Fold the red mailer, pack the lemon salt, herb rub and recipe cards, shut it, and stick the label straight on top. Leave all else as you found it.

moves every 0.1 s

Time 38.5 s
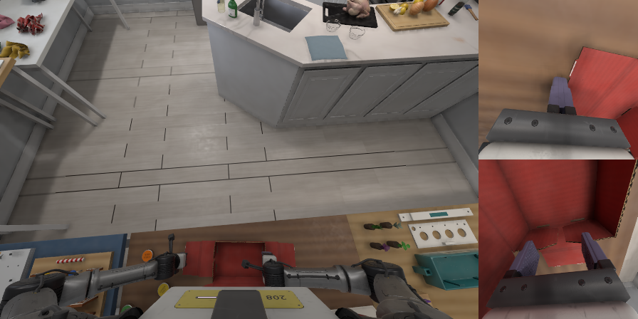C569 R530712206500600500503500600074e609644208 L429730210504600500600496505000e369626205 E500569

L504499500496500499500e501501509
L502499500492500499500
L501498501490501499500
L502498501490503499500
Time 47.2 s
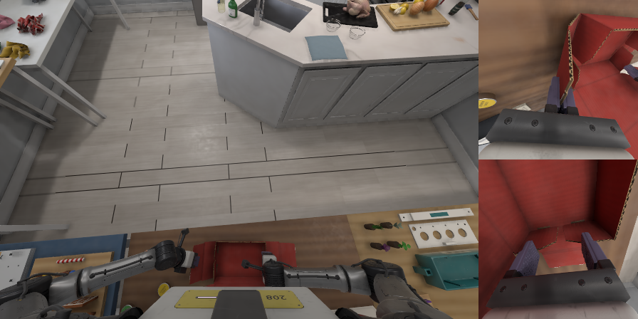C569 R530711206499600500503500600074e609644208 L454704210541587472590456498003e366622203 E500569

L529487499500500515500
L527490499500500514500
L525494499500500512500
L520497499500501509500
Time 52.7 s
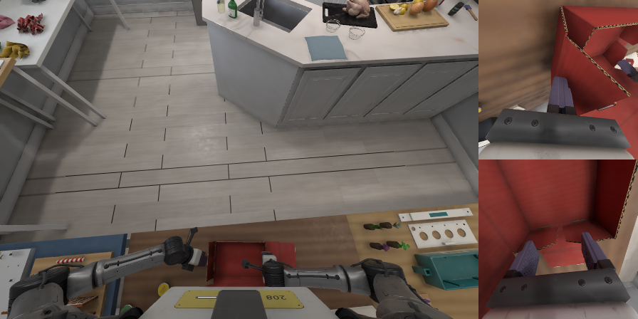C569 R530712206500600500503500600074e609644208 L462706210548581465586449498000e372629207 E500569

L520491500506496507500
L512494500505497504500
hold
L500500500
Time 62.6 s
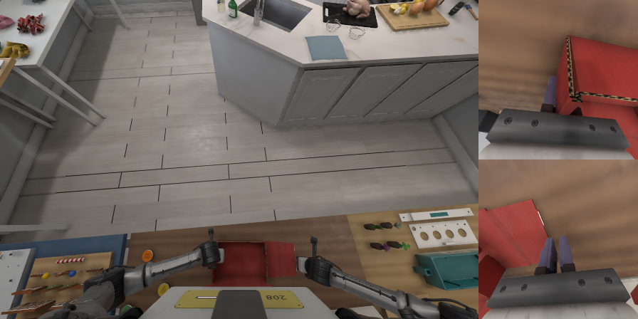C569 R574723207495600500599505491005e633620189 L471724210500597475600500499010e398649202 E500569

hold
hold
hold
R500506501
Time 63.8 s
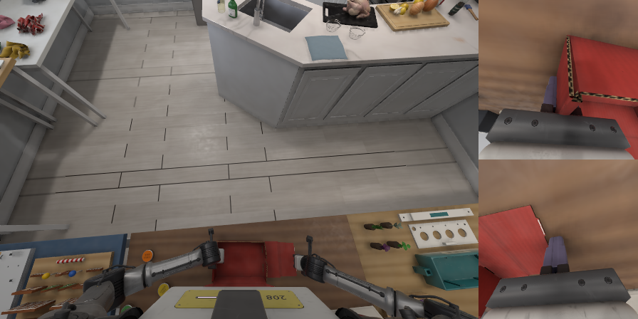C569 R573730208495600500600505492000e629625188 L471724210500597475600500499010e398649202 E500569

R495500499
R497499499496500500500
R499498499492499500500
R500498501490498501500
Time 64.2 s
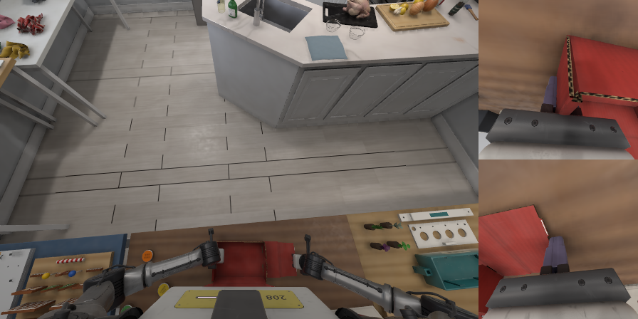C569 R572729207496600493600504492000e628626190 L471724210500597475600500498010e398649202 E500569

R499498500490497502500
R499499501494495505500
R499499501497493509500
R499499500499494514500
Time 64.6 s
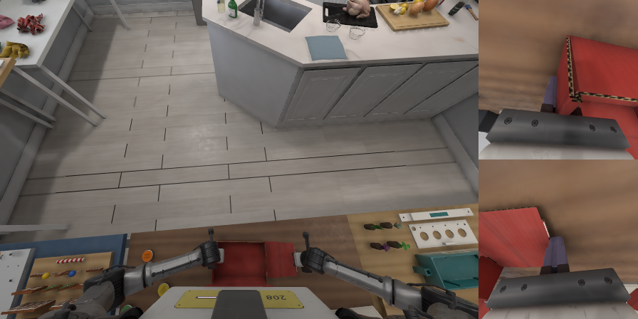C569 R571729208487598485599513500000e630625195 L471724210500597475600500499010e398649202 E500569

R498497500500497518500
R498491500498500520500
R498486500495501521500
R498484501495500517500
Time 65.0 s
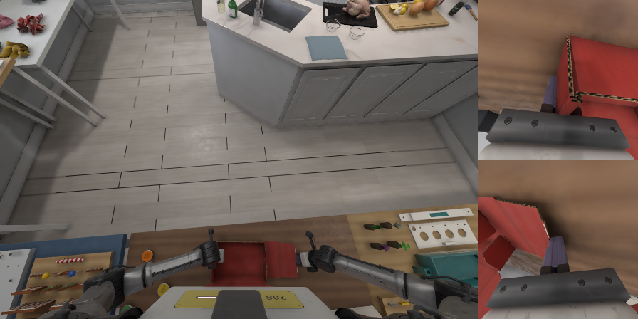C569 R571725208460590481592540499000e635619201 L471724210500597475600500499010e398649202 E500569

R497484501496499513500
R496484500496498511500
R495485500495497511500
R493485500495497511500e503493514
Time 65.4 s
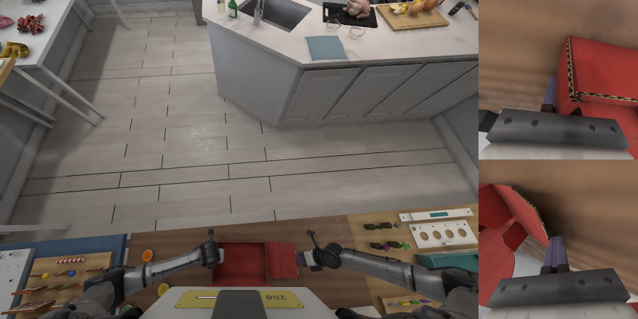C569 R569719208447581474584554499000e639614208 L471724210500597475600500499010e398649202 E500569

R492484499496497511500e503494510
R491483499496497511500
R489482499496497512500
R484478500496496515500
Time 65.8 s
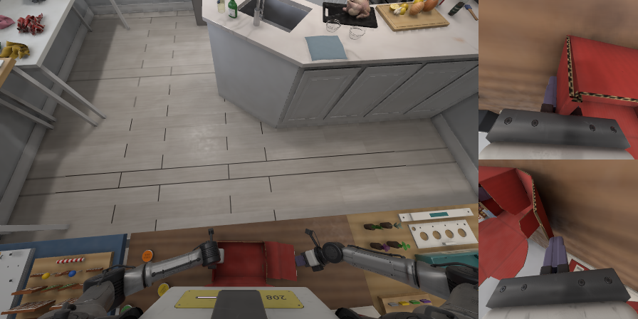C569 R565711208436570468574567499000e640612210 L471724210500597475600500498010e398649202 E500569

R478474500496496516500
R472477500497497508500
R470482500498498497500
R473489500500500492500
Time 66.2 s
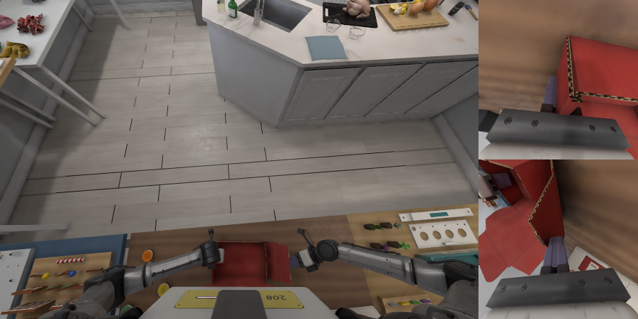C569 R554702208433564463570572499000e639613212 L471724210500597475600500498010e398649202 E500569

R479495500501502491500
R482498499502502492500
R481498500502501491500
R476499499502502488500
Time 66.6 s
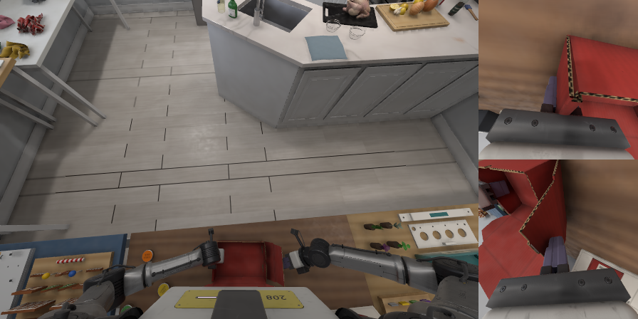C569 R546701208441574466578562500000e637616213 L471724210500597475600500498010e398649202 E500569

R472501500503503486500
R471502500504503486500
R476503500504503489500
R486502500503502493500
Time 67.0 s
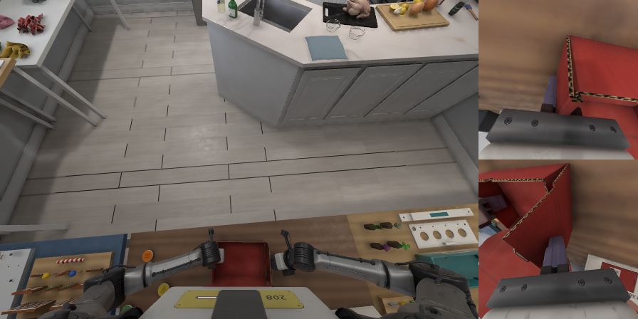C569 R535702208454584473588548499000e630627209 L471724210500597475600500498010e398649202 E500569

hold
hold
hold
hold
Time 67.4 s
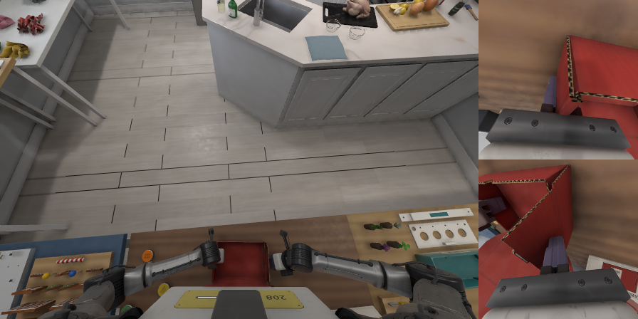C569 R534702208455585473588547499000e628628208 L471724210500597475600500498010e398649202 E500569

R497502499500500497510
R493503499500500495509
R491503500500500493500
R493503500500500493522
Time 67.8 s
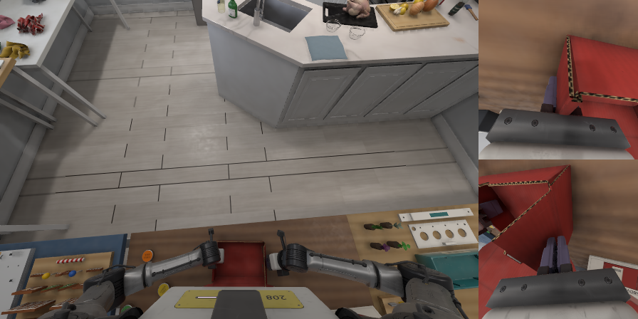C569 R532703208462588473592540499008e625631208 L471724210500597475600500498010e398649202 E500569

R494503500500500494500
R495505500500500495527
R496507500500500495500
R496507500500500495529
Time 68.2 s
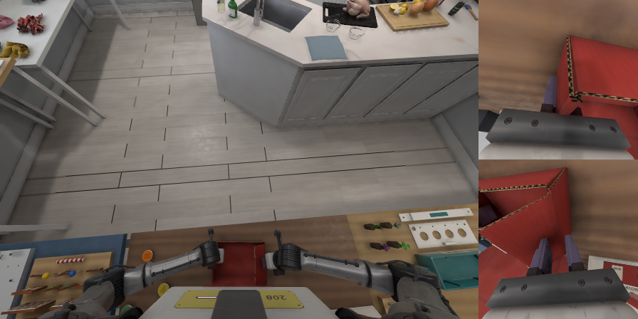C569 R530705208469591473595532499030e621635208 L471724210500597475600500499010e398649202 E500569

R496506500500500496500
R495506500500500497521
R496506500500499497500
R496506500500499497506
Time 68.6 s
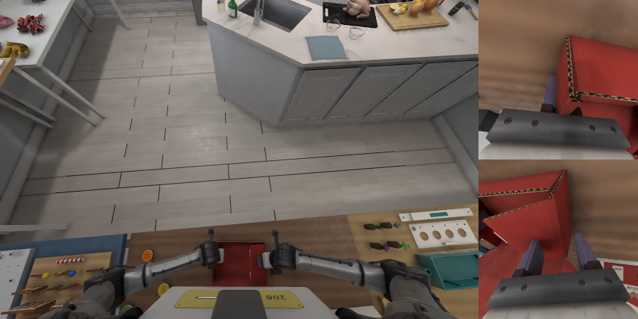C569 R529707208473593473596527499058e618638208 L471724210500597475600500498010e398649202 E500569

R496507499
R496508499500500499504
R495507499
R495507500
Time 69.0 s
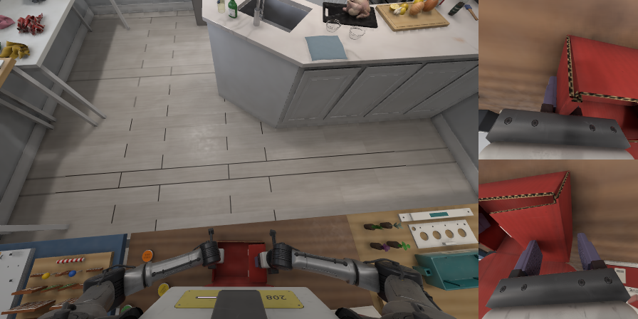C569 R527710208475593473597526499062e615640208 L471724210500597475600500498010e398649202 E500569

R496507500499500498500
R497507500500500497500
R498506500500500496500e492505504
R499506499500500496500
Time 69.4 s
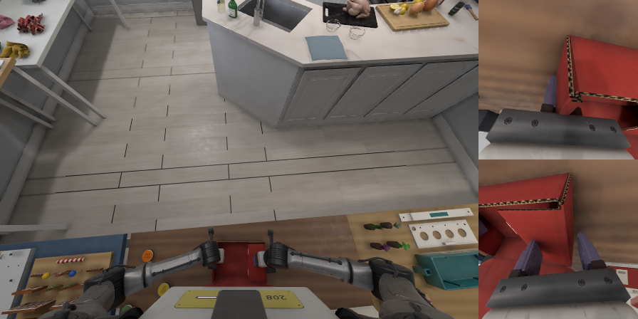C569 R526713208479594473598522499062e612642208 L471724210500597475600500498010e398649202 E500569

hold
hold
hold
R501503500500500498497
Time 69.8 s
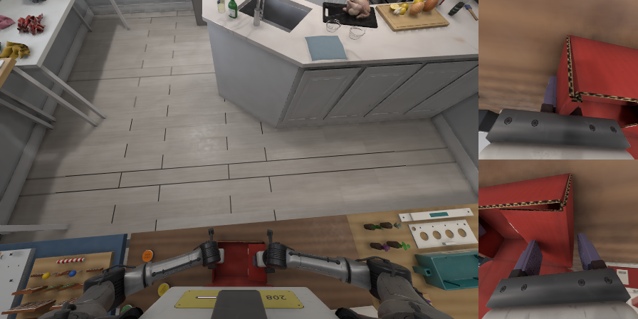C569 R525713208479594473598521499063e611643209 L471724210500597475600500498010e398649202 E500569

R500506500500500496496
R499507500500500495500
R499507500500500494500
R500507500500500494494
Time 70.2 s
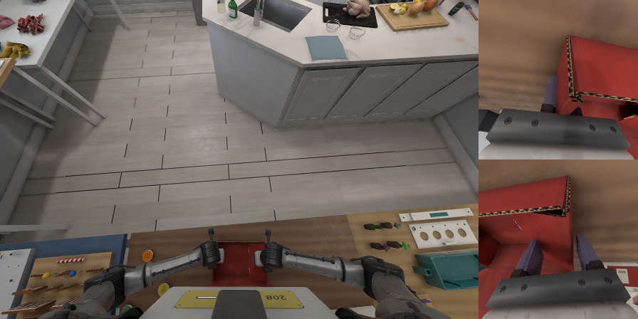C569 R525716208486595473599514499055e608645209 L471724210500597475600500498010e398649202 E500569

R501508500500500495494
R502509500500500495500
R502508500499500495495
R503508500499500495500
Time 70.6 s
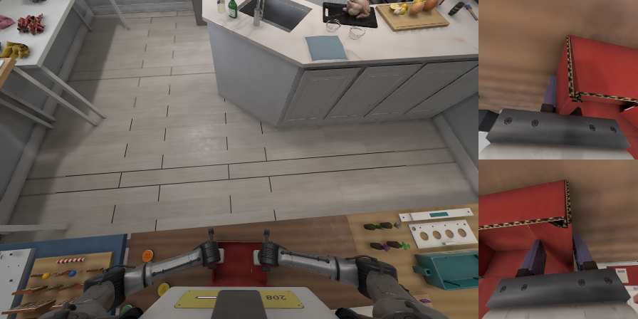C569 R525719208492596472600508499048e605647209 L471724210500597475600500498010e398649202 E500569

R504507500500500496495
R504506499500500496500
R504506499500500496487
R507505499500500496500
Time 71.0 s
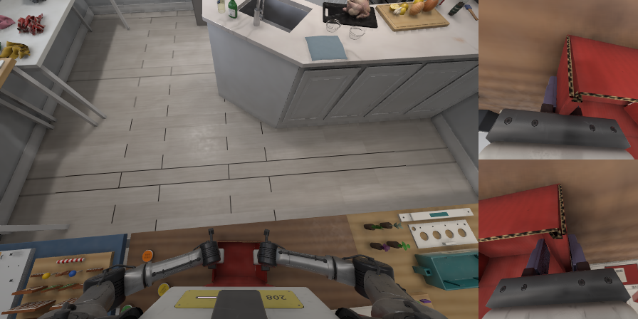C569 R527721208498596473600502499031e603648209 L471724210500597475600500498010e398649202 E500569

R508505500500500497465
R507504500500500496500
R506502500500500494500
hold
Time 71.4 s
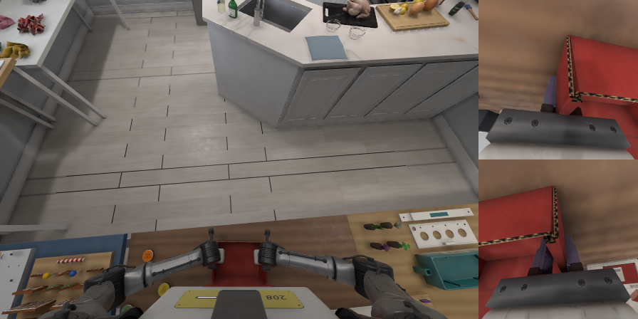C569 R528722208501596473600499499023e603648209 L471724210500597475600500498010e398649202 E500569

hold
R506503500500500499500
R506502500500500502500
R505502500500500504500
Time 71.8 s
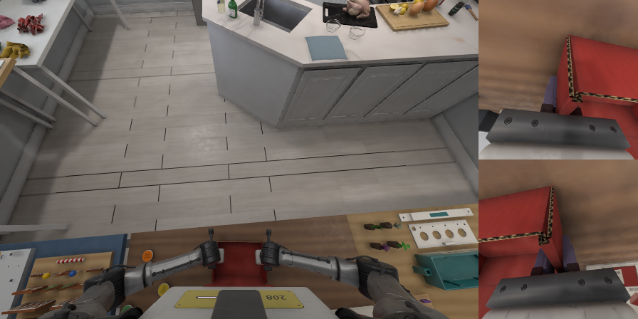C569 R529721208495596473600505499015e606647209 L471724210500597475600500499010e398649202 E500569

R504502500499501505500
R502501500500500506500
R501501499500500507500
R502501499500499503500
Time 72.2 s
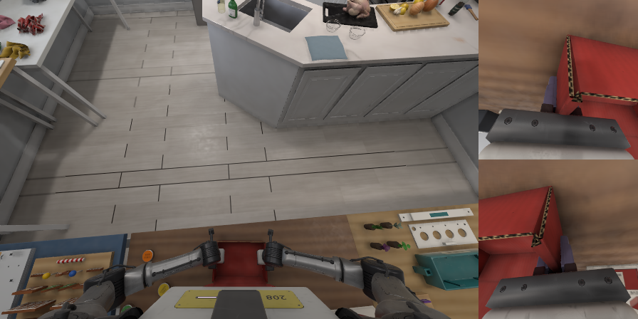C569 R530721208492596473600508498012e608645208 L471724210500597475600500499010e398649202 E500569

R502501499499499498500
R501501499499499496500
R501501499500500495500
R501501499500500500500e500500504
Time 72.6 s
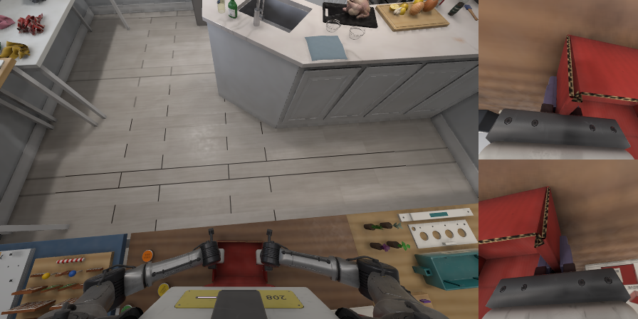C569 R530721208499596472600501499009e606647208 L471724210500597475600500499010e398649202 E500569

R500501499500500506500
R500501499500500511500
R501500499500500512500
R501501499500499507500
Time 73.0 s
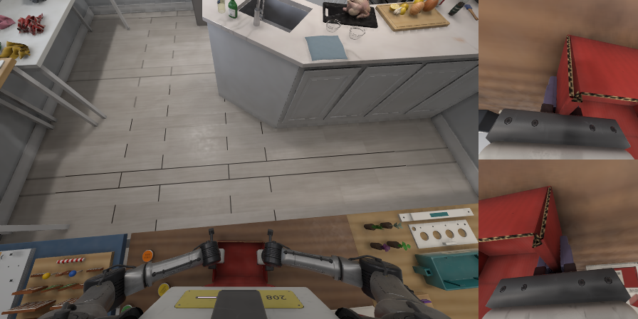C569 R530721208493596473600506498011e607646209 L471724210500597475600500499010e398649202 E500569

R502501499500499501500
R501502499500499497500
R501502499500500496500
hold
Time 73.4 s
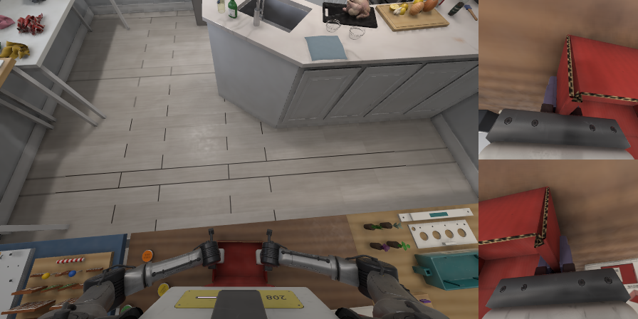C569 R530721208500596472600500499009e605647209 L471724210500597475600500499010e398649202 E500569

hold
R501502499500500500500
hold
R501502499500500500508
R501506499
R501511499
R501516499
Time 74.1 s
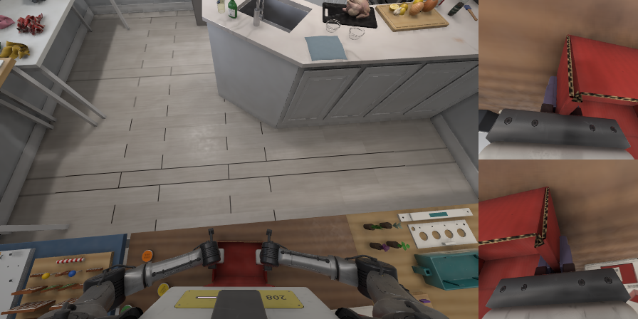C569 R530722208500596473600500499010e605647209 L471724210500597475600500499010e398649202 E500569

R501520499
R501515499500500500508
R501511499
R501507498
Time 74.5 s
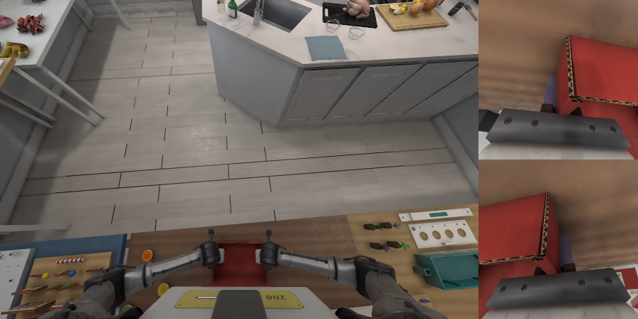C569 R530724209500597475600500499010e604647208 L471724210500597475600500499010e398649202 E500569

R501504498
hold
hold
R501504498497500500540 L499505498497501501540
hold
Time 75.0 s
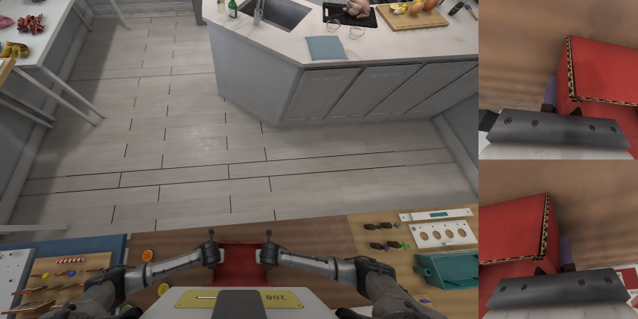C569 R530724209500597474600500499010e604647208 L471724210500597475600500499010e398649202 E500569

hold
hold
hold
L499505499498500500500
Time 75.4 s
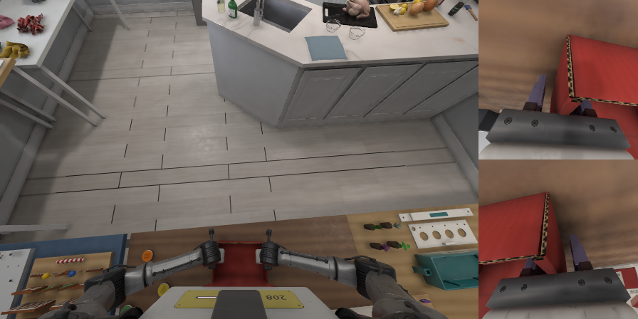C569 R530724209500597474600500499044e604647208 L471724210500597474600500498045e398649202 E500569

hold
hold
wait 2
R501502499 L499502498e501498505
R501496499e498492503 L499496498e501492505
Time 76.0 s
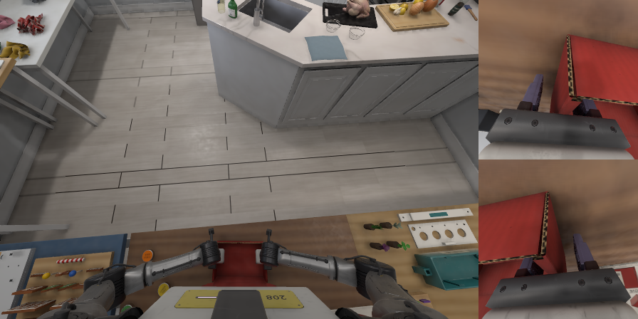C569 R530725208500596473600500499050e604648208 L471725210500597474600500498050e398649203 E500569

R500488499e499484502 L499488498e501485503
R500482499e499480501 L500482500e501480501
R499483500e499482500 L500484501e501482501
R500491500e500490501 L500491501e501490500
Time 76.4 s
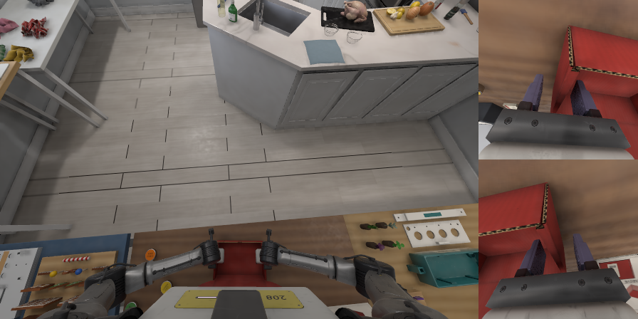C569 R530725208500596472600500499050e604648209 L471726209500596473600500498050e398650203 E500569

hold
hold
hold
hold
R500485500 L500486500500500500532
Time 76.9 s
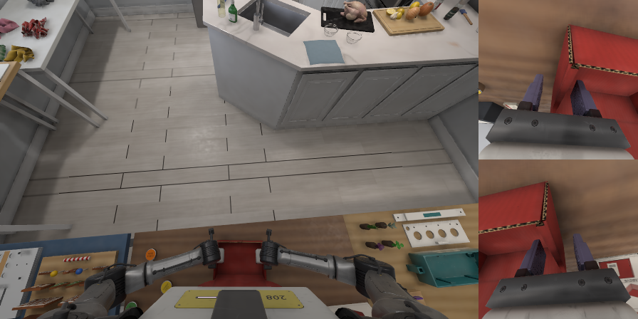C569 R530725208500596472600500499050e604648209 L471725209499596473600500498050e398649203 E500569

R500471500501498500500 L498472500500502500500
R505465502502489501500 L487467500500508500500
R510469503503478503500 L473472499501516499500
R515478506505465505500 L455483499501526499500
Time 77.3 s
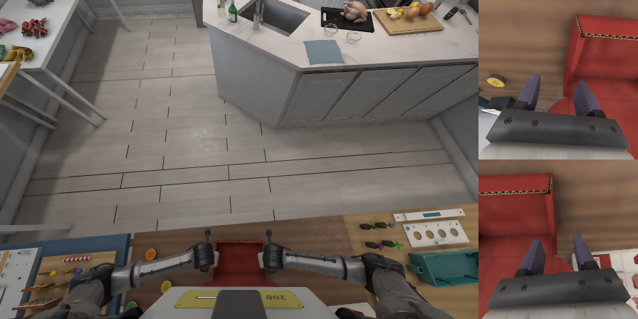C569 R533711209502597476598503520050e609644211 L463712209497597474598499483063e391645204 E500569

R519489507507456506500e516486526 L443494498501533499500
R522494508508451507500e516484528 L439501496501536498500
R522494508508450507500 L442503493502536498500
R521494508508451506500 L448507483502536498500
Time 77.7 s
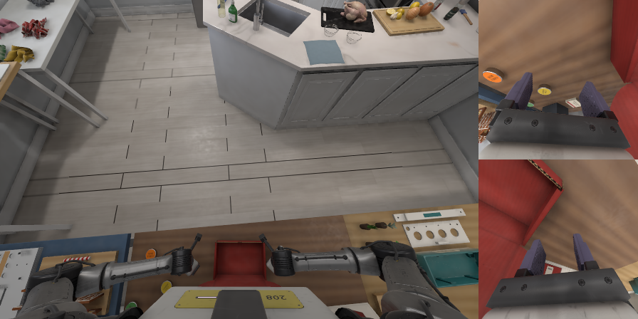C569 R542708212505599490562505579050e616638222 L439713207487597481577498436082e374632209 E500569

R520494507508451506500 L455511471502537498500
R518494506509451507500e517479519 L460515462502537498500e486483494
R516494505511451508500e517478516 L464517457502536499500
R512494503514453509500e516479510 L465518455502536499500
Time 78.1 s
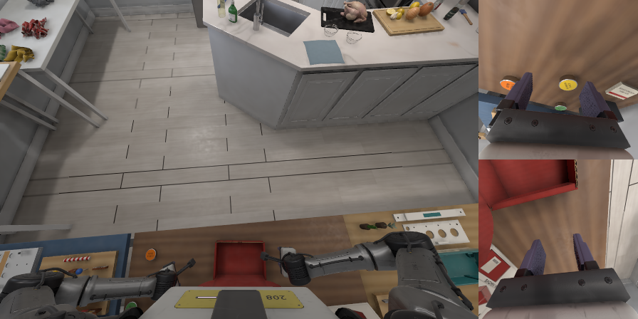C569 R549706215496600506496494600050e623629229 L423719192482598492534499406082e368624207 E500569

R509494500516454509500e516480506 L468517455501534498500
R506493498517454510500 L474513465501527498500
R505493499517454511500e520478494 L483508478501518499500
R506493498517454511500e523476486 L492504490501509500500
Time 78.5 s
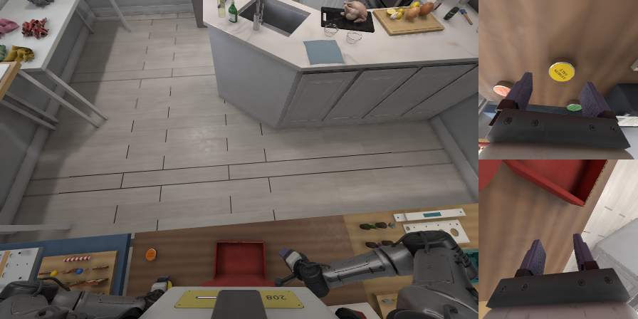C569 R551703215472594519439467572050e630621230 L413724179483599500500500400082e366622203 E500569

R507493497517455510500e521476487 L498501495500503500500
R505494497514465508500e515481491 L500500499
R503496499509476506500e511486491
R501498499504488503500e506493492
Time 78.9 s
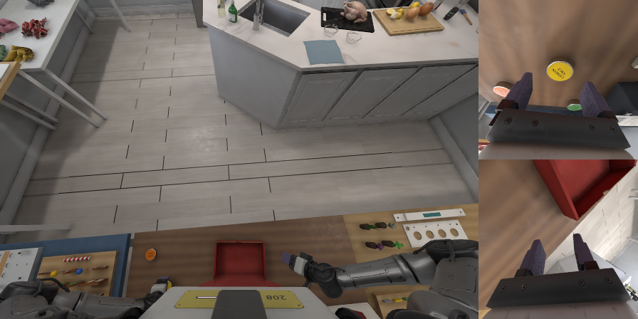C569 R553701213454587518419450531050e637613225 L413724178483599500499500400082e366622202 E500569

hold
hold
hold
hold
L500508500
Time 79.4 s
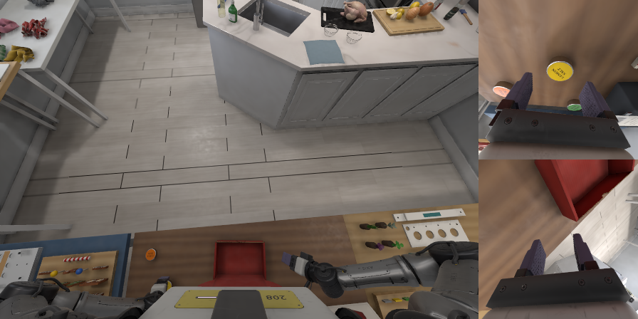C569 R553701213453587518419450530050e638612224 L413724178483599500499500400082e366622202 E500569

L499516499
L500523499
L500525499
L499522500
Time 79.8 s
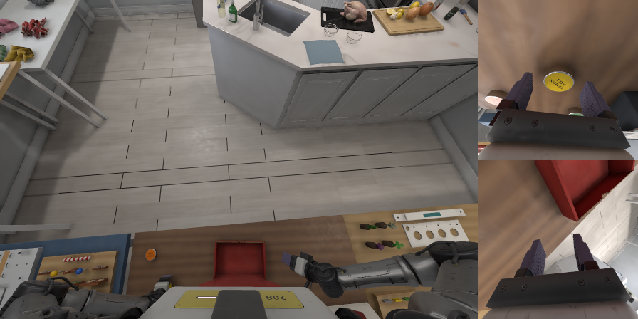C569 R553701213453587518419450530050e638612224 L412732178483599500499500400082e370627202 E500569

L499515500
L499507500
hold
L500500500
L500500500500500500464
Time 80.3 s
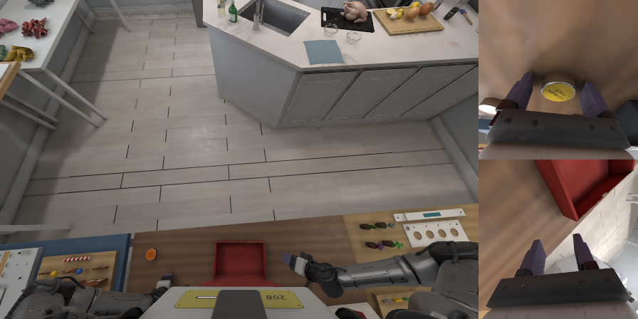C569 R553701213453587518419450530050e638612224 L412737178483599500499500400082e372629201 E500569

hold
hold
hold
hold
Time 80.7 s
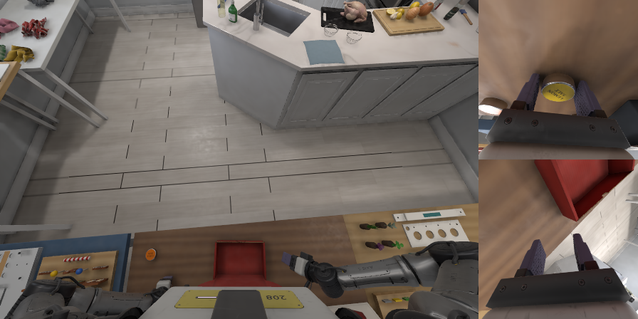C569 R553701213453587518419450530050e638612224 L412737178483599500499500400057e372629201 E500569

hold
hold
hold
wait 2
L500486500
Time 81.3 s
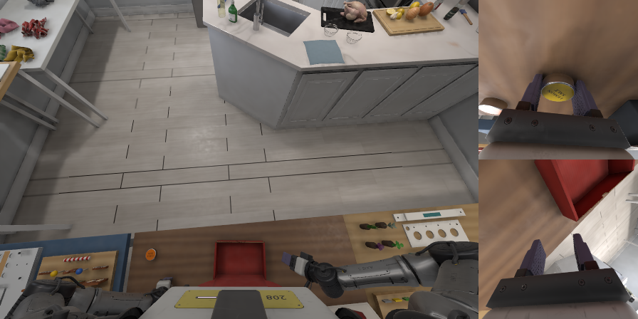C569 R553701213453587518419450530050e638612224 L412736178483599500499500400052e372629201 E500569

L501472502
L506463509
L514465519e488487511
L524472532e496496517
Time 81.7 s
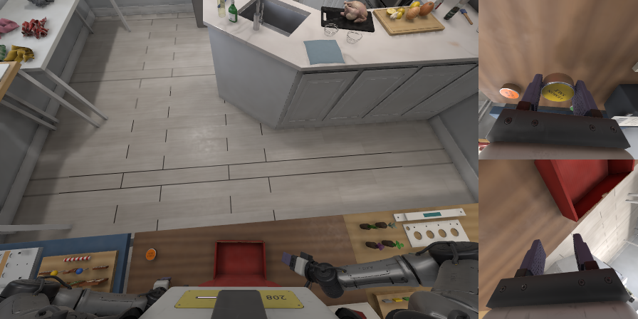C569 R553700213453587518419450530050e638612224 L416722183483599500499500400052e367623203 E500569

L531480542
L534484546
L535485546
L536486542
